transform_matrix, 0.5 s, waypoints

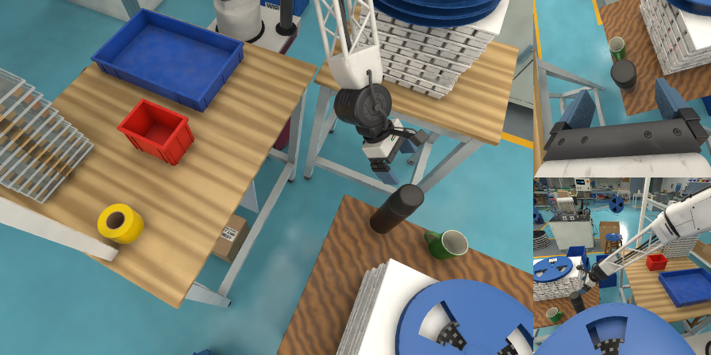R 523 755 912, 10 72 -68, 99 -13 0, 94. Camera 967 639 1555, -38 -22 -90, -45 89 -3
matrix: 0.088 0.991 0.097 0.523 0.679 -0.131 0.722 0.755 0.729 0.002 -0.685 0.912; gripper: 0.094

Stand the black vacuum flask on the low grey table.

matrix: 0.087 0.992 0.095 0.522 0.682 -0.129 0.720 0.748 0.727 0.002 -0.687 0.919
